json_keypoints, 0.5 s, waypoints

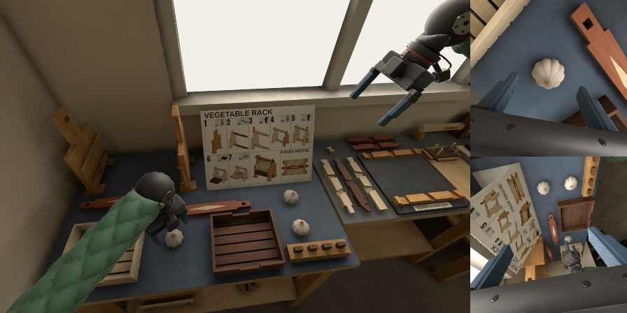R 719 -147 404, 2 44 -90, -100 3 0, 110. L 660 403 69, 0 1 -100, 50 -87 0, 85. Camera 327 294 711, 67 -17 -72, -22 -98 2
{"right": {"points": [717.2, -199.4, 512.2, 784.1, -148.6, 404.7, 654.1, -144.7, 404.3]}, "left": {"points": [659.9, 402.1, 189.3, 686.4, 357.3, 69.2, 633.8, 448.1, 69.5]}}

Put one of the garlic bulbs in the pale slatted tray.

{"right": {"points": [717.7, -198.6, 512.9, 784.6, -147.8, 405.4, 654.7, -144.0, 404.9]}, "left": {"points": [658.9, 402.6, 139.8, 685.4, 357.8, 19.6, 632.8, 448.6, 20.0]}}
